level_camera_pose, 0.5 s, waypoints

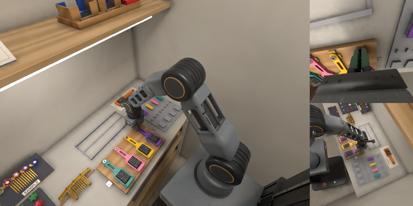R -100 705 485, 0 100 0, 57 0 82, 6. Base. Camera 759, 0 73 68, 100 -1 0
R475676371500600500557500582006 B500500500

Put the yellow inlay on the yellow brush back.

R481670386499600500559500581032
